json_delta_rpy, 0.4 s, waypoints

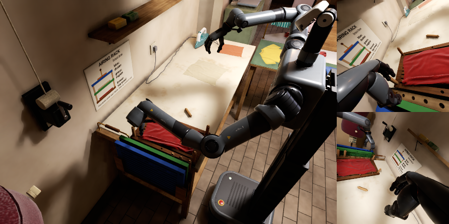R 500 -258 1261, 0 0 -100, 81 58 0, 40, tips 17 19 124, 26 75 125, 6 75 125, -15 75 121. L 667 328 1022, 0 0 -100, -65 76 0, 50, tips 17 -17 124, 27 -84 125, 6 -83 125, -16 -82 121. Base. Camera 169 935 1885, 35 -64 -69, -88 -48 0

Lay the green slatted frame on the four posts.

{"right": {"position": {"x": 0.0, "y": -0.1, "z": 0.0}, "thumb": {"thumb_x": 0.1, "thumb_y": -0.1, "thumb_z": 0.0}, "index": {"index_x": 0.0, "index_y": 0.0, "index_z": 0.4}, "ring": {"ring_x": -0.1, "ring_y": -0.5, "ring_z": 0.0}}, "left": {"position": {"x": -32.0, "y": 12.8, "z": -6.9}, "rotation": {"roll": -0.4, "pitch": 0.5, "yaw": -14.7}, "grip": 0.31, "thumb": {"thumb_x": 0.1, "thumb_y": -6.6, "thumb_z": -1.0}, "index": {"index_x": -0.7, "index_y": 12.4, "index_z": -0.1}, "middle": {"middle_x": 0.0, "middle_y": 12.5, "middle_z": 0.0}, "ring": {"ring_x": 0.7, "ring_y": 12.7, "ring_z": 0.0}}}
